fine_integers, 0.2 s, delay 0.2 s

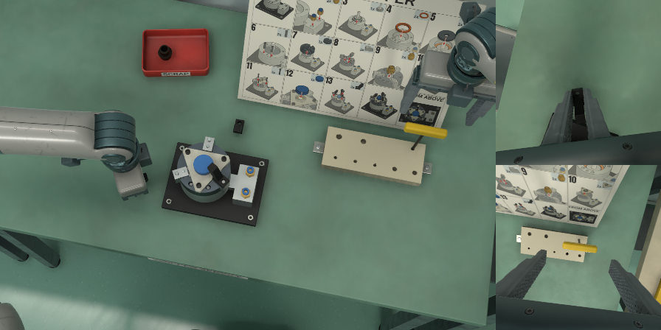R 636 -321 213, 0 0 -100, -7 -100 0, 105. L 488 215 34, 0 0 -100, 90 43 0, 18. Base. Camera 119 -40 1328, 32 3 -95, 13 -99 1
63614,-32146,21264,-31369,1104,-42,10482,48773,21475,3384,16745,26561,25,1775,0,0,0

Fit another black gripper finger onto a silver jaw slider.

63574,-32153,21293,-31359,1104,-47,10482,48948,20333,14380,16746,26564,41,0,-8,1,2
